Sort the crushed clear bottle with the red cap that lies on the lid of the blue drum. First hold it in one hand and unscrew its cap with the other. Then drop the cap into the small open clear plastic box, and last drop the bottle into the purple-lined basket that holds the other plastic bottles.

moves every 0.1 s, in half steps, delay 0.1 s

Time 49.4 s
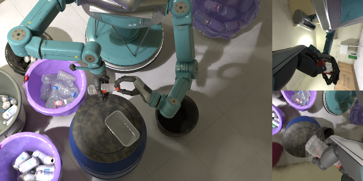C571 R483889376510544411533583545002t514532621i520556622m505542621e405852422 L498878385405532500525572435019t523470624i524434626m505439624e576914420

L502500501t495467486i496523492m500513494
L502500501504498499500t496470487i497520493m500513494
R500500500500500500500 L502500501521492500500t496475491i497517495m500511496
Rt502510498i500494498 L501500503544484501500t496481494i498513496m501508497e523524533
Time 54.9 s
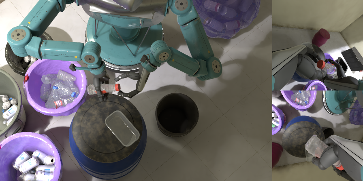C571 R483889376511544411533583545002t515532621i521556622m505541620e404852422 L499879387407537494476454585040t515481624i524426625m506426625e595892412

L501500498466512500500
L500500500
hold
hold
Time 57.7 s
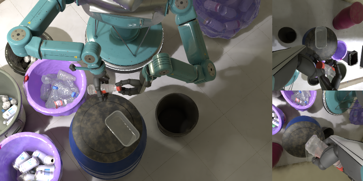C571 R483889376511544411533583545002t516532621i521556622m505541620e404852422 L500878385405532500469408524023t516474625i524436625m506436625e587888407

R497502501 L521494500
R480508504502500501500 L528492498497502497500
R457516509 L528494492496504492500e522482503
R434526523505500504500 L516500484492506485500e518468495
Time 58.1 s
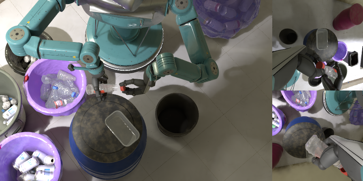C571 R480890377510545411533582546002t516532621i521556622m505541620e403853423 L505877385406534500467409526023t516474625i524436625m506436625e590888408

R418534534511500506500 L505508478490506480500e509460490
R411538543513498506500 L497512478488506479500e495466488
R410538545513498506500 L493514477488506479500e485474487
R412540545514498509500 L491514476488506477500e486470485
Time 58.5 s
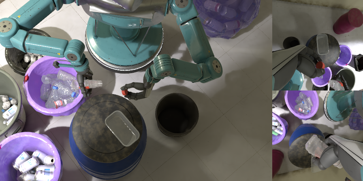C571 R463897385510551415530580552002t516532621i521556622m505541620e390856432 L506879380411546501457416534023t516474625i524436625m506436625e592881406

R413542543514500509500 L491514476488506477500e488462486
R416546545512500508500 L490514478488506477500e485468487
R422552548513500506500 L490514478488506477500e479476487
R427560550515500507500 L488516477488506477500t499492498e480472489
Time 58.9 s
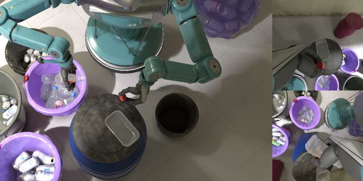C571 R445907395507559420525577559002t516532621i521556622m505541620e377860448 L504883375420560501446428543023t516474625i524436625m506436625e588874404

R434564550514498509500 L488516477488508479500e482466490
R440570550512498508500 L488516479488508479500e480472489
R446576550513500506500 L488518477488506477500
R453580550513500506500 L486516477488506477500
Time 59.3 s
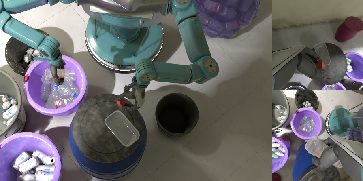C571 R431922406505567426521572566002t516532621i521556622m505541620e370864463 L502887371431572499438441552023t515474624i524436625m506436625e584868401

R457580549512500508500 L486514479488506479500
R461584550512500508500 L488518479488506479500e475476494
R463586549513498506500 L488518477488506479500e477466495
R466588548513498506500 L488518479488508477500e472474495
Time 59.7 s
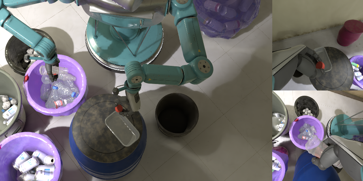C571 R422939417502573432517567572002t516532621i521556622m505541620e368868472 L500891366443582496432457560023t515474624i524436625m506436625e578864399

R466590546513500506500 L488520477488506477500e468486494
R471592543511500506500 L488522477488506479500
R474594542511500506500 L490522480488506479500
R478596537511498506500 L490522478486508479500
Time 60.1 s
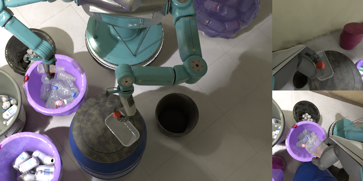C571 R416959426499579438514561578002t516532621i521556622m505541620e368872476 L498895361457590491430473566023t515474624i524436625m506436625e571860398

R481600532509498505500e512530470 L490526478486508477500
R488602524507500504500 L492532479488506477500
R493604517507500504500 L497538478490506480500
R498606514507500504500i500493497 L508548482490506484500
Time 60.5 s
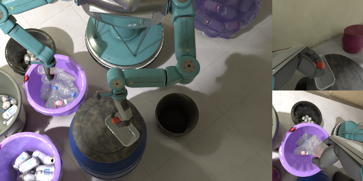C571 R412981433497582443512557582002t516532621i521556622m505541620e370879470 L497902356471594484431491571023t515474624i524436625m506436625e565860398

R501602509507500504500 L519558487493504489500
R501588509505500504500 L523554493
R502570507503500503500i499496499 L522544497e518516502
R501550504504500501500 L518532497
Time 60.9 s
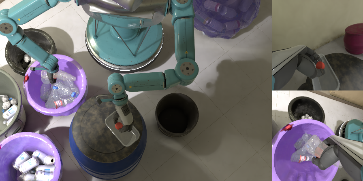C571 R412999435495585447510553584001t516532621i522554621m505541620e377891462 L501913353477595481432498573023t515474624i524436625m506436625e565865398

R501534503 L513524500
R501518503
Ri500494498 L503502499
R500500500 Lt501492498
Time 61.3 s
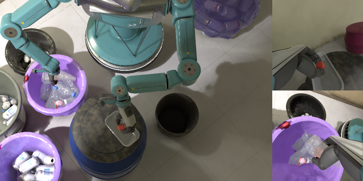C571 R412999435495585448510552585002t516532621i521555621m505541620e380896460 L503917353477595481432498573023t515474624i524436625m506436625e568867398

L500500500
Lt501494499m500504499
Lt500498500i500501500m500501500
Lt499501500i500499500m500499500
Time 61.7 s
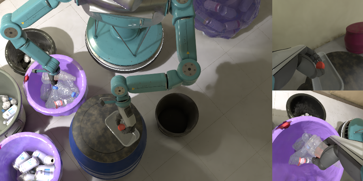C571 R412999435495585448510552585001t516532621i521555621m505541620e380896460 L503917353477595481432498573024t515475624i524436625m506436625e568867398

Lt500501500i500498500m500499500
Lt500502500i500498500m500498500
Lt500502500i500497500m500497500
Lt500505500i500493500m500493500
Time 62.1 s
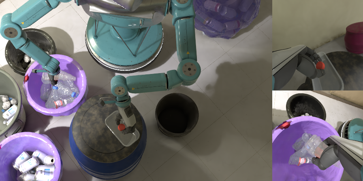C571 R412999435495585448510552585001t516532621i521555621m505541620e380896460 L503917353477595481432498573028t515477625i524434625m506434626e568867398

Lt500504500i500493500m500493500
Lt500502500
hold
hold
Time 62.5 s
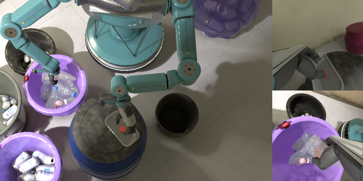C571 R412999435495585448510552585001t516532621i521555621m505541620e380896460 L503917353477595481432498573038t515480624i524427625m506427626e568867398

hold
Rt501505500i500498500m500497499 L500484500t500504500i500495500m500495500
Rt500501500i500501500m500499500 L500466500t500510500i500490500m500490500
Rt500499500m500501500 L499444502t500515500i500485500m500485500
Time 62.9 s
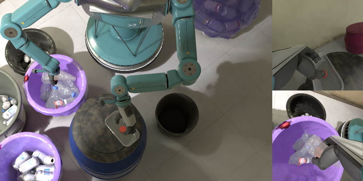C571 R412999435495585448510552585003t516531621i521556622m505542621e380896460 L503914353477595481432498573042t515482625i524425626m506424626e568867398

Rt500500499i500501499m500502499 L496432505
Rt500500499i500501500m500502499 L495424509e492456499
Rt500499500i500502501m500502500 L493424515e489450501
Rt500492502i500512503m501513502 L492424518e491438503
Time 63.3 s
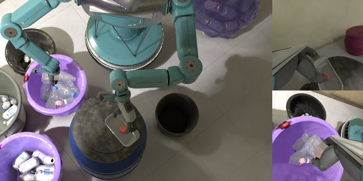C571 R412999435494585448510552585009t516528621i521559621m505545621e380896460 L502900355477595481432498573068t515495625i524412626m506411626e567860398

Rt500483502i500523503m500528503 L489430520e489428507
Rt500476502i499532501m500540502 L490440518e491434510
Rt500476501i499530500m499533502 L493450515e490442512
Rt500482501i500520500m499524501 L494464511e493456510
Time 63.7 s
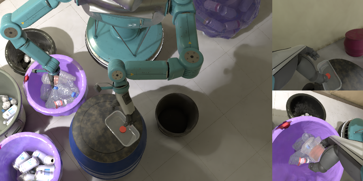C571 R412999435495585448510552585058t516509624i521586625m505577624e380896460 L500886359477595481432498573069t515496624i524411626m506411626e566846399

Rt500492500i500507500m499512501 L498476508e496472507
Rt500500501i500498501 L499488504e499486504
Rt500503500i500495500
Ri500496500
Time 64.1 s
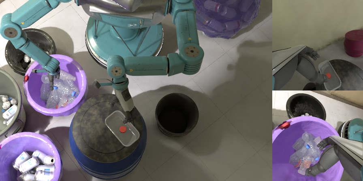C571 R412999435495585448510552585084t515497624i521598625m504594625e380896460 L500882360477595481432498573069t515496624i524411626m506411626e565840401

Ri500498500
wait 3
R499478504
R498452508
R496424511
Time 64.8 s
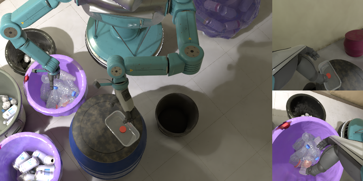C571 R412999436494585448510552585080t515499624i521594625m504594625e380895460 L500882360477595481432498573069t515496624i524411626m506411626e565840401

R497406516
R497396516
R497394516
R496394518
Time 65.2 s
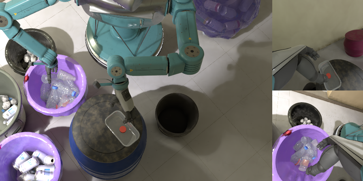C571 R411987439494585448510552585080t515499624i521594625m504594625e372884468 L500882360477595481432498573069t515496624i524411626m506411626e565840401

R496396518
R496410513
R496432511
R498462506
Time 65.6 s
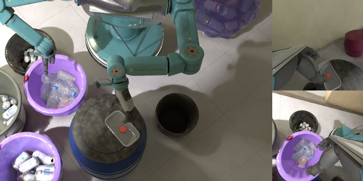C571 R411966442495585448510552585080t515499624i521594625m504594625e368873480 L500882360477595481432498573069t515496624i524411626m506411626e565840401

hold
hold
R500500500
hold
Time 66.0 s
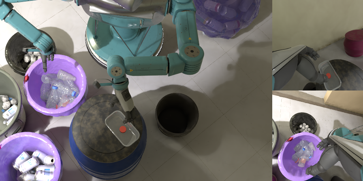C571 R410961443495585448510552585080t515499624i521594625m504594625e367870483 L500882360477595481432498573069t515496624i524411626m506411626e565840401

hold
hold
hold
hold
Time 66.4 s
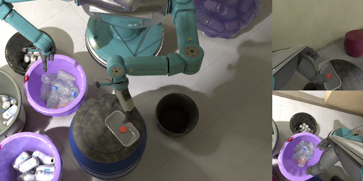C571 R410961443495585448510552585080t515499624i521594625m504594625e367870483 L500882360477595481432498573069t515496624i524411626m506411626e565840401

hold
hold
hold
hold
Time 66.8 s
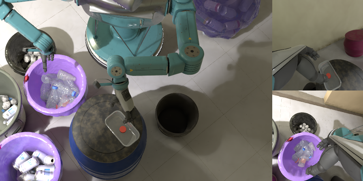C571 R410961443495585448510552585080t515499624i521594625m504594625e367870483 L500882360477595481432498573069t515496624i524411626m506411626e565840401

done
